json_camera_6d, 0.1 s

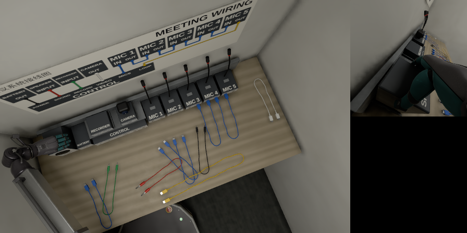R -601 119 1261, -7 -1 100, 94 -34 6, 93, tips 15 -7 122, 21 106 117, 4 102 123, -12 110 117, -28 107 95. Base. Camera 1404, 0 -18 -98
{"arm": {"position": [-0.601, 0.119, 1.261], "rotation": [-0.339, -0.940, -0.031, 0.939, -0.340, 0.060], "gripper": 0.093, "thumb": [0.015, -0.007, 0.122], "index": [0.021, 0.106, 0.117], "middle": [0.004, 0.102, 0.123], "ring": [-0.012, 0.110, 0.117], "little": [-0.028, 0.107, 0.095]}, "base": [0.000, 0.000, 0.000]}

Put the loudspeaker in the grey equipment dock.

{"arm": {"position": [-0.602, 0.119, 1.257], "rotation": [-0.338, -0.941, -0.030, 0.939, -0.339, 0.060], "gripper": 0.082, "thumb": [0.011, 0.027, 0.121], "index": [0.021, 0.087, 0.122], "middle": [0.005, 0.083, 0.124], "ring": [-0.012, 0.100, 0.120], "little": [-0.028, 0.105, 0.095]}, "base": [0.000, 0.000, 0.000]}
